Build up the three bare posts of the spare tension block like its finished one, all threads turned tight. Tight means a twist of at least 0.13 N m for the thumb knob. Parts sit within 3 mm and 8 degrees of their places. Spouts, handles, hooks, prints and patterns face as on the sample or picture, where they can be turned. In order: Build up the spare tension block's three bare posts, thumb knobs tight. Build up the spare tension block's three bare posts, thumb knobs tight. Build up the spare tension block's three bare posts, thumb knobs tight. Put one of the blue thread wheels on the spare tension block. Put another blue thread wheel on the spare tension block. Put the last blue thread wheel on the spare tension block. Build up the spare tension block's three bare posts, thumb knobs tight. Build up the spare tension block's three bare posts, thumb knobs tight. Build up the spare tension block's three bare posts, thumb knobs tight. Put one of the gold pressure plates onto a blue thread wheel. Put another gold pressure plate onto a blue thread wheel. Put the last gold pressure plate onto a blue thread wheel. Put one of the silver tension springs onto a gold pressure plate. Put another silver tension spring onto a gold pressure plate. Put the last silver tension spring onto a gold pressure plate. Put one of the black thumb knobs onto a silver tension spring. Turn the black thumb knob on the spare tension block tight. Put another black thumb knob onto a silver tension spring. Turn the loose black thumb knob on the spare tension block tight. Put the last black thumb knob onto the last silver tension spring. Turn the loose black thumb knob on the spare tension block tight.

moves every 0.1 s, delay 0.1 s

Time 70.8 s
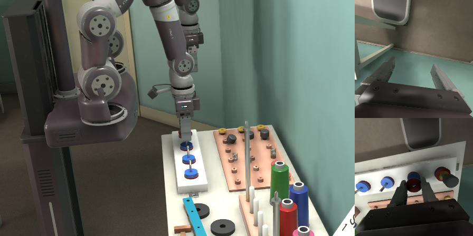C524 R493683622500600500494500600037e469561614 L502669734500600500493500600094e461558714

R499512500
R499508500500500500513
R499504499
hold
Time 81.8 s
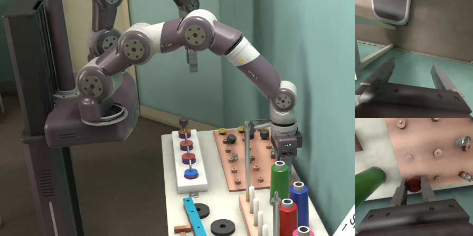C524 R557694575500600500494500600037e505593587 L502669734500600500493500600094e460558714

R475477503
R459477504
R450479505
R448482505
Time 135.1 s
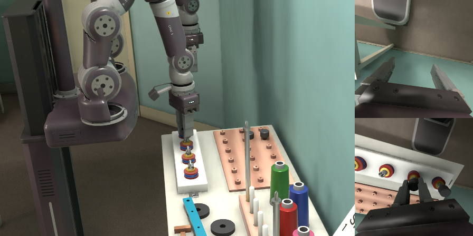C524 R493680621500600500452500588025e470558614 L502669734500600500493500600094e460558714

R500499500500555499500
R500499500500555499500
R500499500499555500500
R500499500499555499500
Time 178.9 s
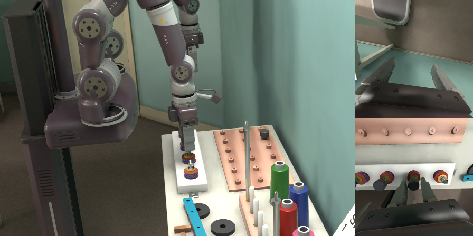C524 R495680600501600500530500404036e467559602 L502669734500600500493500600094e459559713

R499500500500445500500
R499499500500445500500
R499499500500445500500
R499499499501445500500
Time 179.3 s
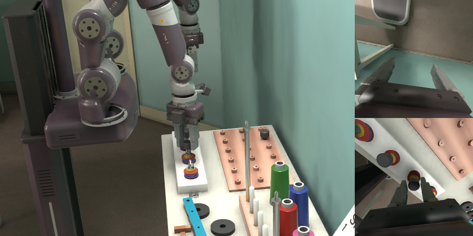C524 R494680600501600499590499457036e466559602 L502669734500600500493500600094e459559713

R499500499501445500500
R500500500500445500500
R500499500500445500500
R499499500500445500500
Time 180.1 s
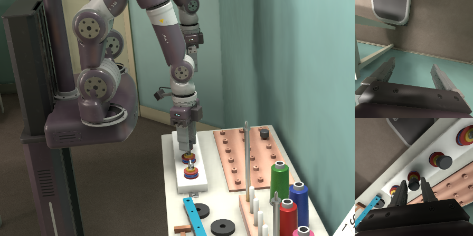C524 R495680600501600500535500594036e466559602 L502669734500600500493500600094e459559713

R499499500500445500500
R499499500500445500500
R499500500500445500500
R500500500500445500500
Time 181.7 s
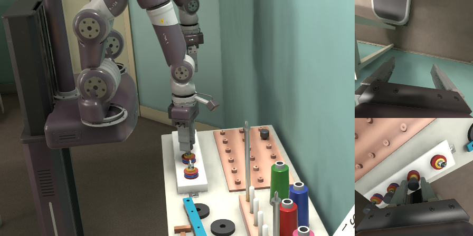C524 R494680600500600500469500405036e467559602 L502669734500600500493500600094e459559713

R500499500500500500485
hold
hold
hold
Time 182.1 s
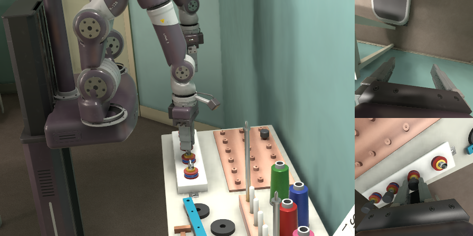C524 R495680600500600500471500404026e467559602 L502669734500600500493500600094e459559713

R499500499500504499494
R499500499500523499500
R499500499500544500500
R499499499500553500500
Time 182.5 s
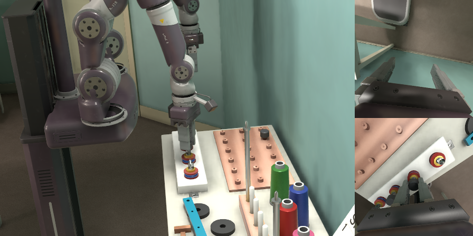C524 R495680600501600500449500414026e467559602 L502669735500600500493500600094e459559713

R499499500500555500500
R499499500500555500500
R499499500500555500500
R499499500500555500500
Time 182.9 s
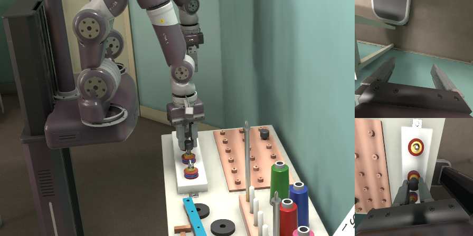C524 R495680600500600500402500480026e466559602 L502669734500600500493500600094e459559713

R499499499500555500500
R499499499500555500500
R499499499499554500500
R499499499499554500500
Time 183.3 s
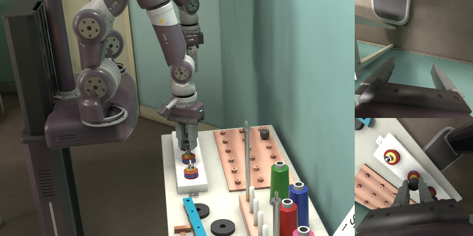C524 R495680600501600500419500559026e467559602 L502669734500600500493500600094e459559713

R499499500500555500500
R499499499500555500500
R499499499500555500500
R499499499500555500500
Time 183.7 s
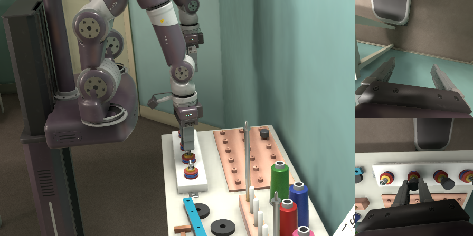C524 R495680600500600500488500599026e467559602 L502669734500600500493500600094e459559713

R499499499499555500500
R499499499499555500500
R499499500500555500500
R499499500500555500500
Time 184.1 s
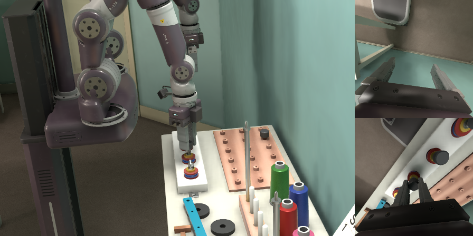C524 R495680600500600500566500575025e467559602 L502669734500600500493500600094e459559713

R499499500500555500500
R499499500500555500500
R499499500500555500500
R499499500500555500500
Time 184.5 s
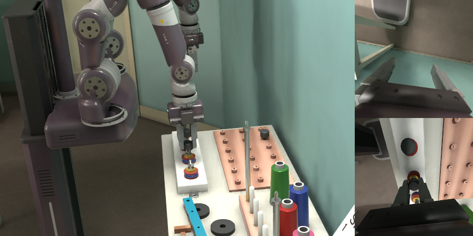C524 R495680600500600500600500502025e467559602 L502669734500600500493500600094e459559713

R499499500499555500500
R499499500499555500500
R499499500500555500500
R499499499500555500500
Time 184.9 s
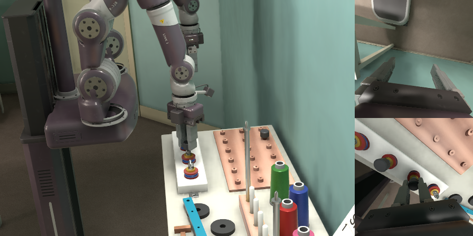C524 R495680600500600500569500427025e467559602 L502669734500600500493500600094e459559713

R499499499499551500500
R499499499499532500500
R499499499500511500500
hold
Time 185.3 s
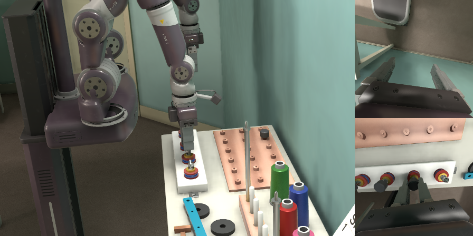C524 R494680600500600500516500401025e467559602 L502669734500600500493500600094e459559713

hold
R499499499500500500510
hold
hold
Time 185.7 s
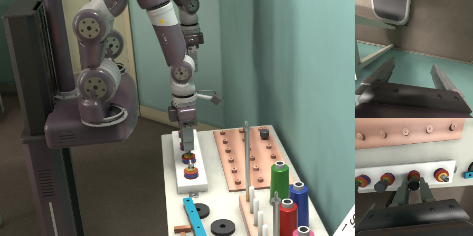C524 R494680600500600500516500401035e467559602 L502669734500600500493500600094e459559713

hold
R500499500500496500500
R500499500500477500500
R499499500500456500500
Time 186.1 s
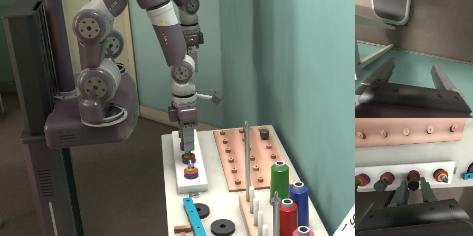C524 R495680600500600500522500403035e467559602 L502669734500600500493500600094e459559713

R499500500500447500500
R499500500500445500500
R499499500500445500500
R499499500501445500500
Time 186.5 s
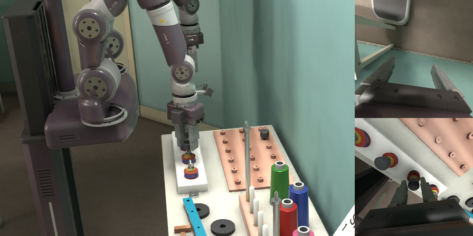C524 R495680600500600499585500448035e467559602 L502669734500600500493500600094e459559713

R499499500501445500500
R499500499500445500500
R499500500500445500500
R500499500501445500500
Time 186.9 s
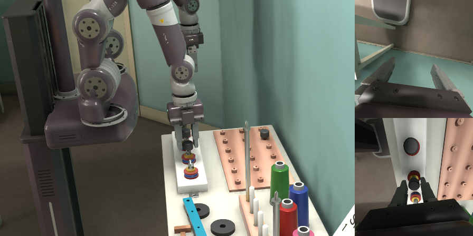C524 R494680600500600499598500518035e466559602 L502669734500600500493500600094e459559713

R500499500501445500500
R499499499500446500500
R499500499500446500500
R499500500500445500500
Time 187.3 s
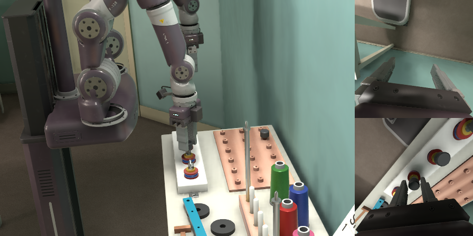C524 R495680600500600500544500590035e466559602 L502669734500600500493500600094e459559713

R499499500500445500500
R499499500500445500500
R499499500500445500500
R499500500500445500500
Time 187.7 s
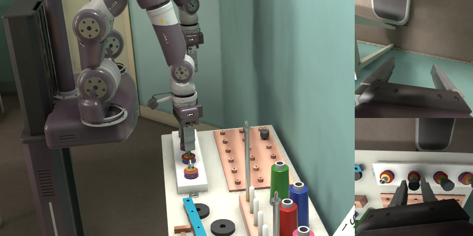C524 R495680600500600500464501593035e466559602 L502669734500600500493500600094e459559713

R499500499501445500500
R499499499501445500500
R500499500500445500500
R499499500500445500500
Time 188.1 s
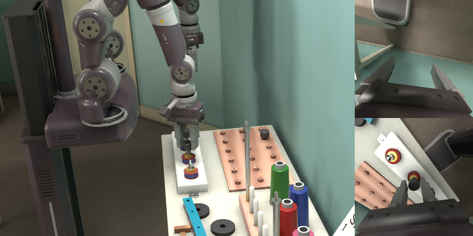C524 R495680600500600500407500536035e467559602 L502669734500600500493500600094e459559713

R499499500500446500500
R499499500500446499500
R500500500500445499500
R499500499500445500500
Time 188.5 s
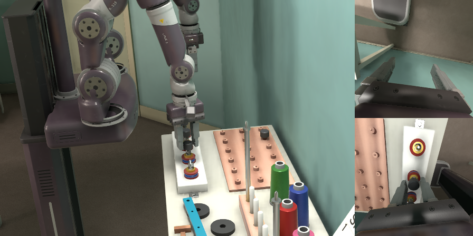C524 R494680600501600500411500455035e466559602 L502669734500600500493500600094e459559713

R499499499500445500500
R499499500500449500500
R499500500500468500500
hold
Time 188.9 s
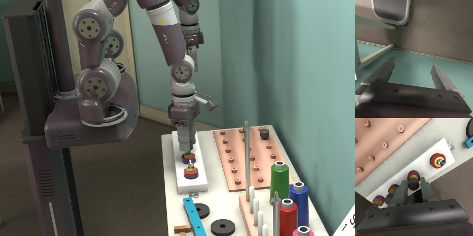C524 R495680600501600499461500408035e466559602 L502669734500600500493500600094e459559713

hold
R500499500500500500486
hold
hold
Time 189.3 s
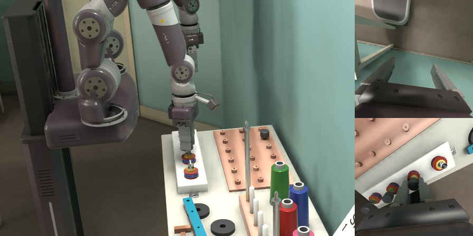C524 R495680600500600499471500404027e467559602 L502669734500600500493500600094e459559713

hold
R499499499501504500493
R499499499500523500504
R499499499500544500500
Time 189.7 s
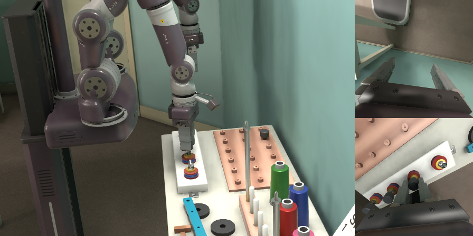C524 R495680600500600500464500407027e467559602 L502669734500600500493500600094e459559713

R499499499500553500500
R499499499499554500500
R499499499500555500500
R499499499500555500500
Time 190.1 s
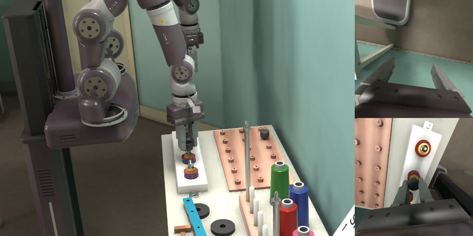C524 R495680600500600500409500459027e467559602 L502669734500600500493500600094e459559713

R499499499499554500500
R499499499499554500500
R499499499500554500500
R499499499500555500500
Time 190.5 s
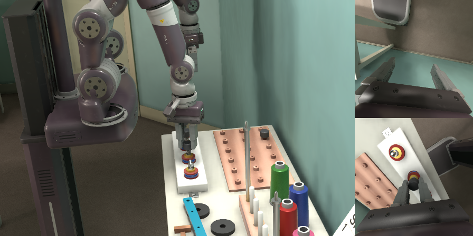C524 R495680600501600500408501540027e467559602 L502669734500600500493500600094e459559713

R499499499500555500500
R499499499500554500500
R499499499500554500500
R499499499500555500500
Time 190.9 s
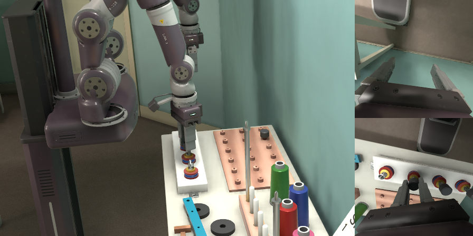C524 R495680600501600500458500591027e467559602 L502669734500600500493500600094e459559713

R499499499500555500500
R499499499500554500500
R499499499500554500500
R499499499500555500500
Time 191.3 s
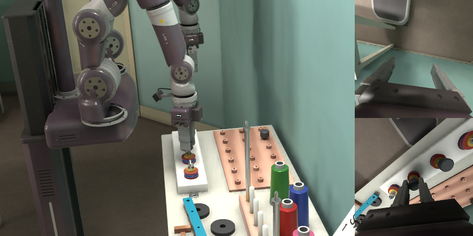C524 R495680600501600500547500588027e467559602 L502669734500600500493500600094e459559713

R499499499500555500500
R499499499500555500500
R499499499500555500500
R499499500500554500500
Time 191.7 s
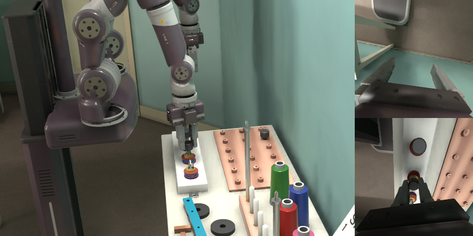C524 R495680600501600500597499526027e467559602 L502669734500600500493500600094e459559713

R499499500500555500500
R499499500500556500500
R499499500500556500500
R499499500500554500500
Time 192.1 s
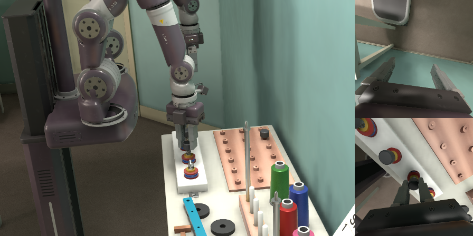C524 R495680600501600500585500447027e467559602 L502669734500600500493500600094e459559713

R499499500499546500500
R499499499499536500500
R499499500500527500500
R500499500500519500504
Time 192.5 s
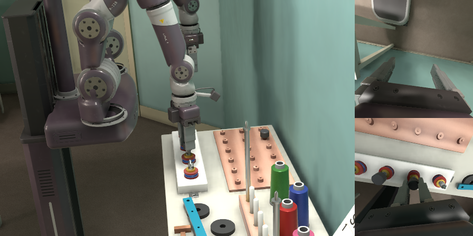C524 R494680600500600500537499407026e467559602 L502669734500600500493500600094e459559713

R500499500500511500500
hold
hold
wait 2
R499499499500501500515
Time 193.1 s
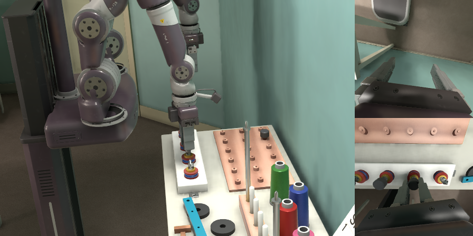C524 R494680600500600500525500403026e467559602 L502669734500600500493500600094e459559713

hold
hold
hold
R500500500500489500500
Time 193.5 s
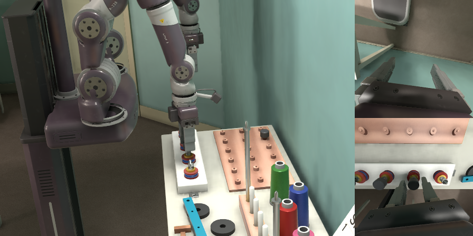C524 R494680600500600500525500403041e467559602 L502669734500600500493500600094e459559713

R500500500500469500500
R499499500500455500500
R499499500501450500500
R499500500501449500500
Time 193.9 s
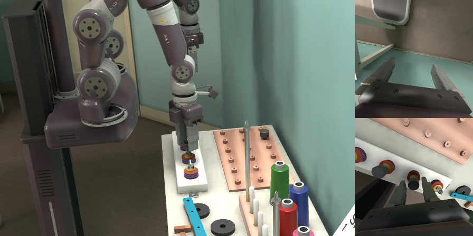C524 R495680600500600499568499426041e467559602 L502669734500600500493500600094e459559713

R499500500500450500500
R499499500500450500500
R499499500501450500500
R499499499501450500500
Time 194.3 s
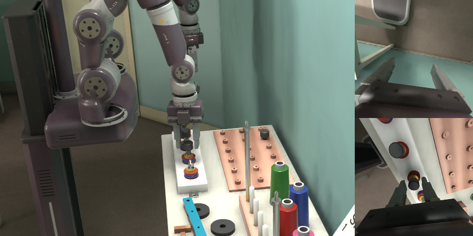C524 R495680600500600499600500494041e467559602 L502669734500600500493500600094e459559713

R499500499500450500500
R500495500500461500500
R501485501500480500500
R510482506500490500500
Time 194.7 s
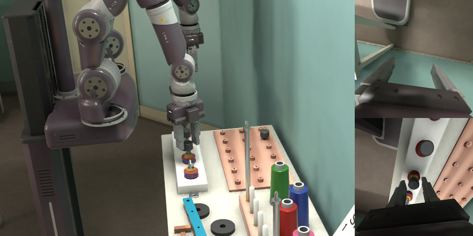C524 R495679600500600500584500554041e466559602 L502669734500600500493500600094e459559713

R524486514500488500500
R534493519500484500500
R537499521501482500500
R538502521501481500500
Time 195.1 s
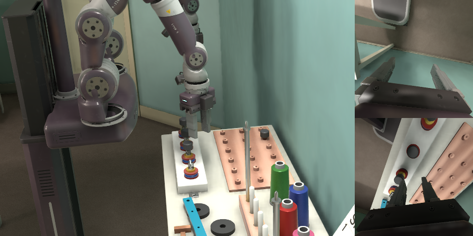C524 R504674606500600499574500567041e466558605 L501669734500600500493500600094e459559713

R537504521501481500500
R536506521500482499500
R536508520500482499500
R537509520501482499500
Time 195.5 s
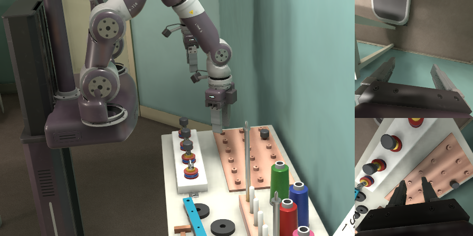C524 R522676617500600499549501587041e478563610 L502669734500600500493500600094e459559713

R537509521501482499500
R537510521501482499500
R537511521501482499500
R537513520500482499500
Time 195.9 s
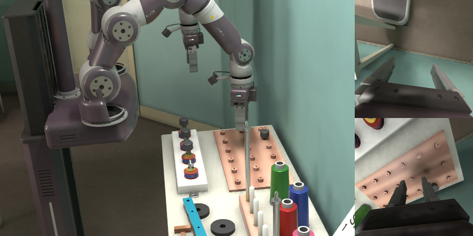C524 R538680627500600500523500597041e489572615 L502669734500600500493500600094e459559713

R537515520500482499500
R532516517501484499500
R523516513501488499500
R513511507501493499500
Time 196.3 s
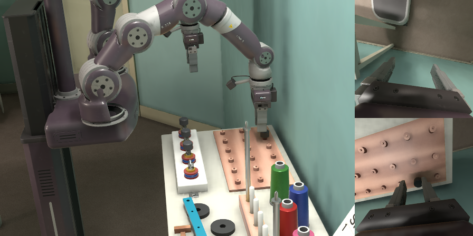C524 R552686636500600499498501600041e499584621 L502669735500600500493500600094e459559713

R504505502
hold
hold
hold
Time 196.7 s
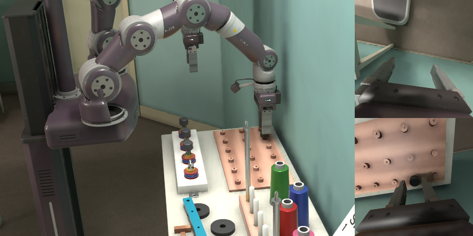C524 R554689637500600500494500600041e502588622 L502669734500600500493500600094e459559713

R500506500
R500512501
R499511500
R499507499
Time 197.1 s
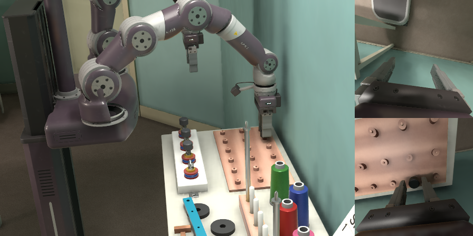C524 R554692637500600500494500600041e503590622 L502669734500600500493500600094e459559713

hold
hold
R499499500500500500480
hold
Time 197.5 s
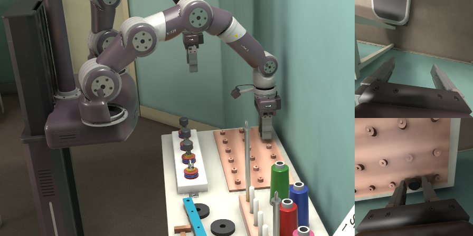C524 R554693637500600500494500600041e503591622 L502669734500600500493500600094e459559713

hold
hold
hold
R499499499500500500493
R499499499500500500504
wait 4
R496491497500499500500
R492483493500498500500
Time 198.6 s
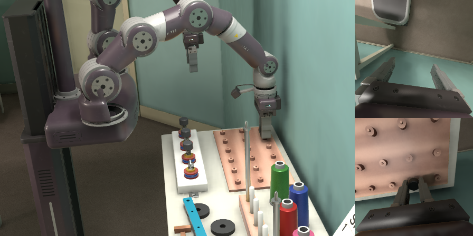C524 R554693637500600500494500600027e503591623 L502669734500600500493500600094e459559713

R480479482500494500500
R469480472500490500500
R464482468500489500500
R463485466500488501500
